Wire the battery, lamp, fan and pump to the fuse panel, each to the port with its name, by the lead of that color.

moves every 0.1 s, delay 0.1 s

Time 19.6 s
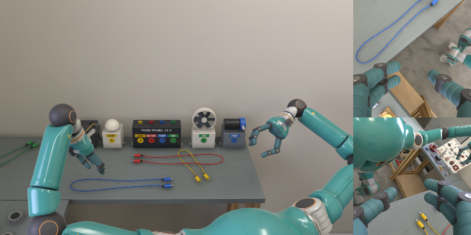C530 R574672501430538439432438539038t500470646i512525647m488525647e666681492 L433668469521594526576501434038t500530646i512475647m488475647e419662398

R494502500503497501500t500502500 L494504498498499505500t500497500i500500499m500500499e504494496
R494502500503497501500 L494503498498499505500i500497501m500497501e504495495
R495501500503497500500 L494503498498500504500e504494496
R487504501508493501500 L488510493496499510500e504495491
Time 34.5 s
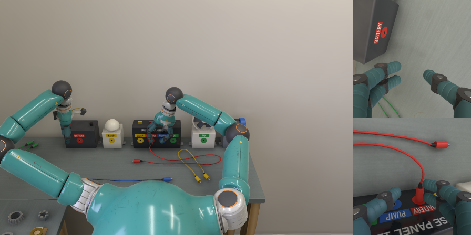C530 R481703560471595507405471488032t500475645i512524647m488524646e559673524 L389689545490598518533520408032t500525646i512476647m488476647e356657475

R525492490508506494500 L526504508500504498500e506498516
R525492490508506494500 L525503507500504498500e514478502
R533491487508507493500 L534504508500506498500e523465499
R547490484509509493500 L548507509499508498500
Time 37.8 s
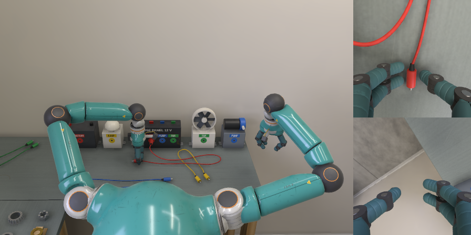C530 R594689528516596525414501551032t500475645i512524647m488524646e619669458 L461720544500600500505500400021t500519644i512480646m488480646e392650515

hold
Lt500505501
Li500498501
Lt500497501i500504500m500504500
Lt500497501
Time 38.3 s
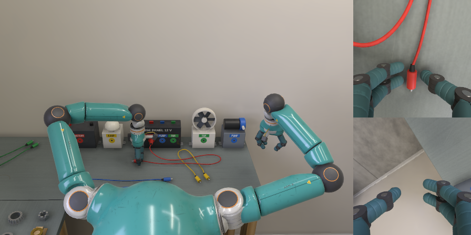C530 R594689528516596525414501551032t500475645i512524647m488524646e619668457 L461720544500600500505500400023t500520645i512480646m488480646e392650515

hold
Lt500495500i500504500m500504500
Lt500495500i500504500m500504500
Lt500495500m500504501
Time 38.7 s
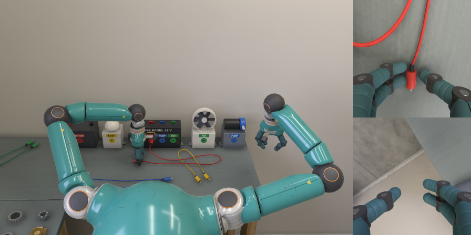C530 R594689528516596525414501551032t500475645i512524647m488524646e619668457 L461720543500600500505500400016t500518646i512484646m488484646e392650515

Lt500495500i500504500m500504500
Lt500494500i500504500m500499500
Lt500499499i500504500m500500499
Lt500500499i500504500
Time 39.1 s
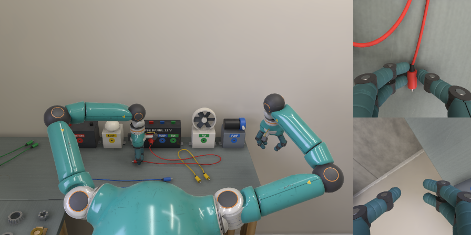C530 R594689528516596525414501551032t500475645i512524647m488524646e619668457 L461720543500600500505499400010t500515646i512489646m488486647e392650515

Lt500495498i500502499m500505499
Lt500487495i500506497m500509497
Lt500480492i500510495m500513495
Lt500480491i500512494m500514494
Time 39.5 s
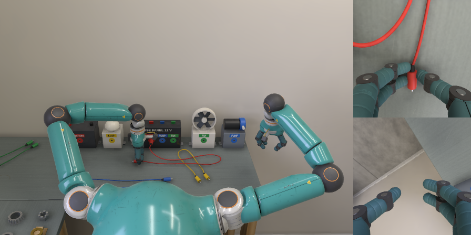C530 R594689528516596525414501551032t500475645i512524647m488524646e619668457 L461720543500600500505500400008t500513645i512490646m488487646e392650515

L499499501
L498493501
L493485500501495500500i500512495
L485479498504487499500
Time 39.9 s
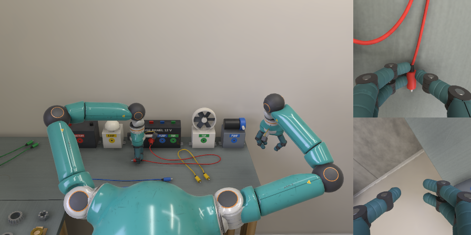C530 R594689528516596525414501551032t500475645i512524647m488524646e619668457 L460718544500600500506500400007t500512645i512490646m488487646e391650515

L479479497505476498500
L478484497504465498500
L480489498503458497500
L481492499502456497500
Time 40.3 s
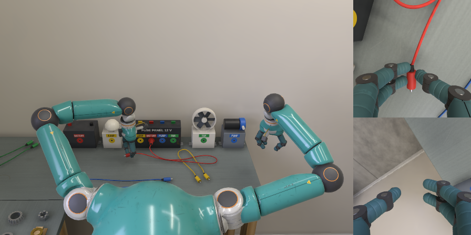C530 R594689528516596525414501551032t500475645i512524647m488524646e619668457 L452710543501600506546505411007t500512645i512490646m488487646e383649508

L481494499501454496500
L481495498500454496500e484506491
L480495499500454496500
L479496500499455496500
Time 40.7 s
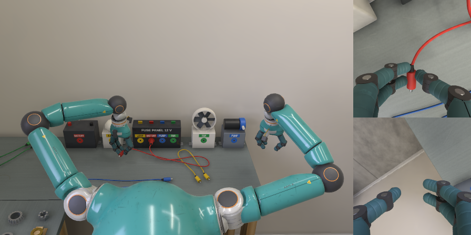C530 R594689528516596525414501551032t500475645i512524647m488524646e619668457 L443707543501600509592502461007t500512645i512490646m488487646e376650503

L479497499499455497500
L479497499498454497500
L479497500499455497500
L478498500499454497500
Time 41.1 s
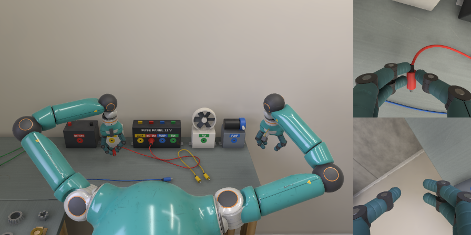C530 R594689528516596525414501551032t500475645i512524647m488524646e619668457 L434705543501600508596497528007t500512645i512490646m488487646e370652499

L477498500500454497500
L477499501500454498500
L477500501501454498500
L478500501501455497500
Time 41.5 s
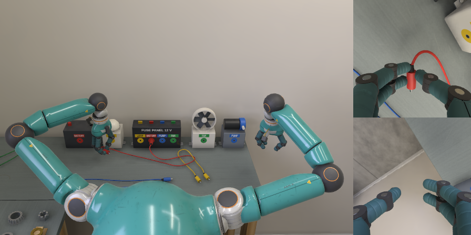C530 R594689528516596525414501551032t500475645i512524647m488524646e619668457 L424705543500600508556494582007t500512645i512490646m488487646e364657496

L478500501502455497500
L478500502502454497500
L479501502502454497500
L480502503502455498500
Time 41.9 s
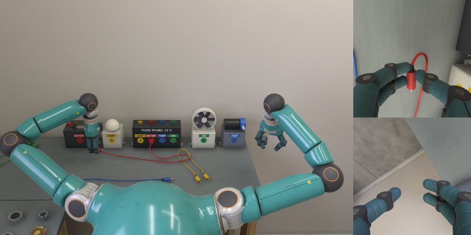C530 R594689528516596525414501551032t500475645i512524647m488524646e619668457 L414704544499599510491490599007t500512645i512490646m488487646e358664493

L480502503503455499500
L481502503503454500500
L482503504503454502500
L482503506503454504500
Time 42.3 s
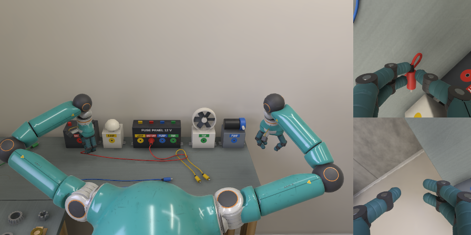C530 R594689528516596525414501551032t500475645i512524647m488524646e619668457 L405705546493599511430487571007t500512645i512490646m488487646e355669492

L482503507503457507500
L482504509502460510500e511486508
L483506512500469511500e514483510
L484509516498480511500
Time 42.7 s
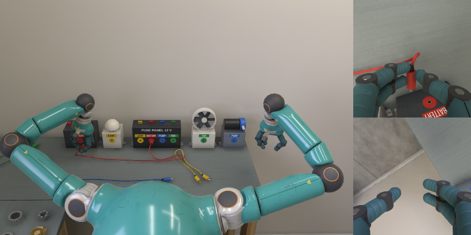C530 R594689528516596525414501551032t500475645i512524647m488524646e619668457 L397707549475597505405475517007t500512645i512490646m488487646e358665493

L488508516498490509500
L493507513498496505500
L497504508
hold
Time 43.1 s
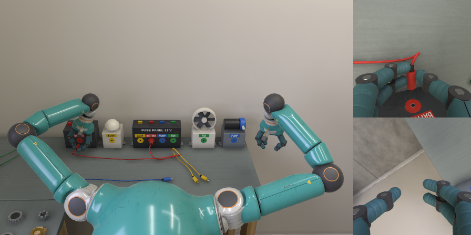C530 R594689528516596525414501551032t500475645i512524647m488524646e619668457 L393710555465594498406465505007t500512645i512490646m488487646e365658498

hold
hold
hold
hold
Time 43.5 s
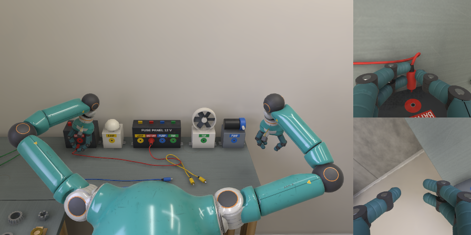C530 R594689528516596525414501551032t500475645i512524647m488524646e619668457 L393711556465594498406465505007t500512645i512490646m488487646e365658498

L500498508500499499500
L499497516500498499500
L499498515500498500500
L499499510
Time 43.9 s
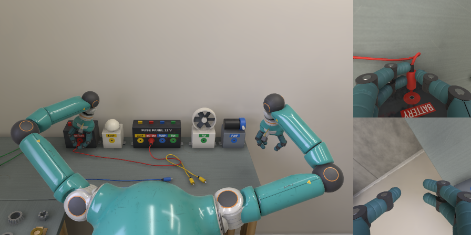C530 R594689528516596525414501552032t500475645i512524647m488524646e619668457 L392710561466594498406466503007t500512645i512490646m488487646e368656500

L500499507
L500500507
L500500508
L500500509
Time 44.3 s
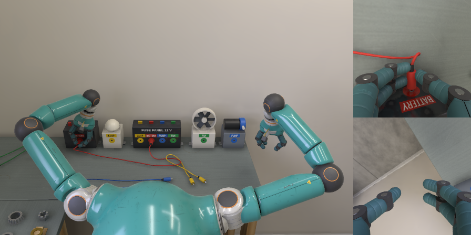C530 R594689528516596525414501551032t500475645i512524647m488524646e619668457 L392710563466594497406466503007t500512645i512490646m488487646e370655502

L500500510
L501500511
hold
hold
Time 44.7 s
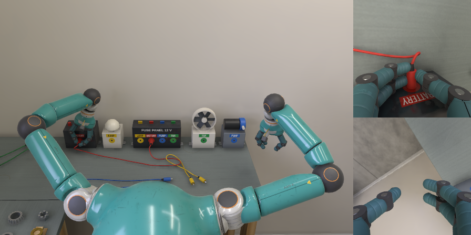C530 R594689528516595525414501551032t500475645i512524647m488524646e619668457 L392710565466594496406466503007t500512645i512490646m488487646e373653503

hold
L500500502
L500500499
L500500499
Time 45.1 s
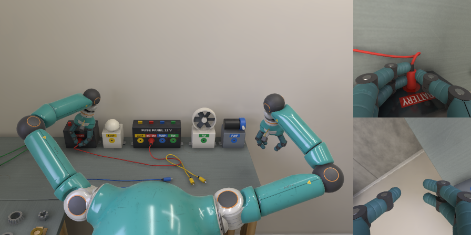C530 R594689528516596525414501551032t500475645i512524647m488524646e619668457 L392710564466594497406466503007t500512645i512490646m488487646e372654502

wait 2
L501499500t500486494i500509496m500511496
L501498499t500503499i500493500m500496499
L500495497t500523501i500477501m500479500
L500491494t500528501i500475501m500473500
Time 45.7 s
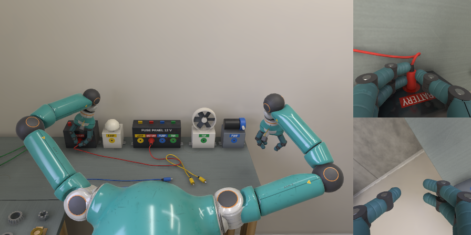C530 R594689528516596525414501552032t500475645i512524647m488524646e619668457 L392710564466594498406466503008t500513645i512489646m488486647e371654502

L501484489500500499500t500527500i500475500m500476500
L500477483501500497500t500514500
L500470474503500493500m500495500
L500468470503500489500t500501500i500497500
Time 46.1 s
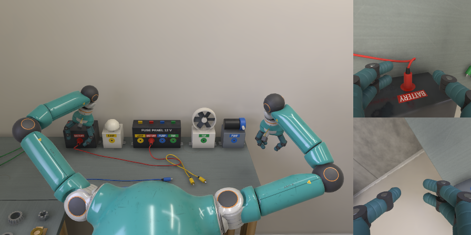C530 R594689528516596525414501551032t500475645i512524647m488524646e619668457 L392703560468595499405468503062t500541646i512462647m488460646e368655499

L499477476502501491500
R500500500 L499486484502501494500
L500490488501500495500
L501490489501500495500
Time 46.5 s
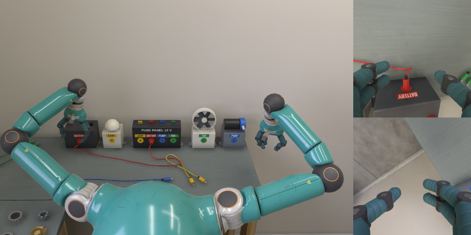C530 R594689528516596525414501551032t500475645i512524647m488524646e619668457 L392692549480598504402480502066t500542646i512459646m488459647e359662493

L501490489501500495500
L501490489502500495500
L501491490502501495500
L501492490501501495500
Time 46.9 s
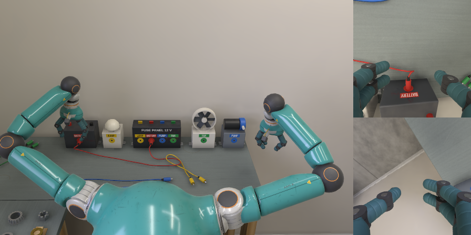C530 R594689528516596525414501551032t500475645i512524647m488524646e619668457 L392688544488599506401488501066t500542646i512459646m488459647e357663489

L500492490501501495500
L500493492
L500494493501500498500e499495489
L500497496
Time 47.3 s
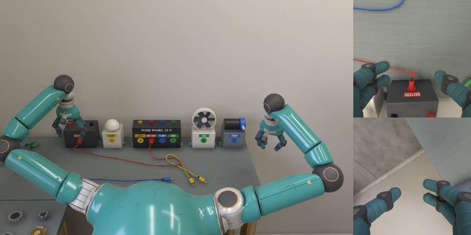C530 R594689528516596525414501551032t500475645i512524647m488524646e619668457 L392684540495600508400495502066t500542646i512459646m488459647e355664486

hold
hold
hold
L501501500500501499500
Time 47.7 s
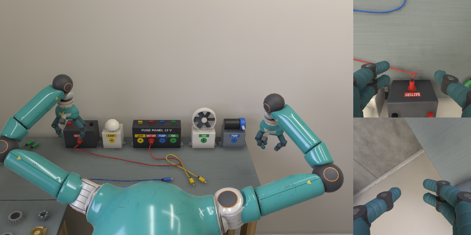C530 R594689528516596525414501551032t500475645i512524647m488524646e619668457 L392684539496600508400496502066t500542646i512459646m488459647e355663484

L504504502500505498500
L508507504499509497500e498509509
L512510506499514496500e498515516
L518513508499520494500e499517520
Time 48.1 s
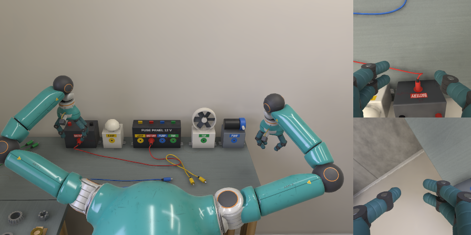C530 R594689528516596525414501551032t500475645i512524647m488524646e619668457 L395686540500600508401499512066t500542646i512459646m488459647e354664485

L525515509499525493500
L533515510499529493500
L540515509500533493500e509521536
L547513508501537494500e514515537
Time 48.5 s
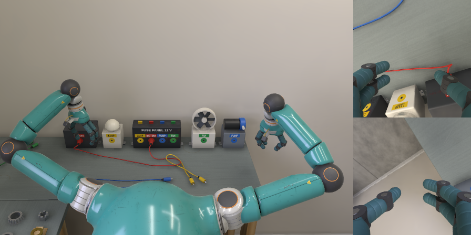C530 R594689528516596525414501551032t500475645i512524647m488524646e619668457 L407692544512599503413509549066t500542646i512459646m488459647e355673496

L554509504502541495500e519512540
L559506500503543496500e526508543
L560504495504544497500e532502542
L561501490505545498500e536496539
